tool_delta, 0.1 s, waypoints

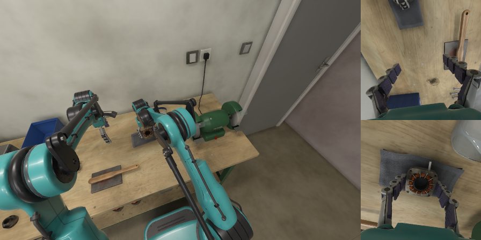R -218 797 564, 0 100 0, 91 0 42, 75. L -401 662 464, 0 100 0, 40 -1 -92, 110. Camera 837, 0 76 65, 100 0 0

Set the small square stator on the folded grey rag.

R500500510500500500490 L499501500500500500500
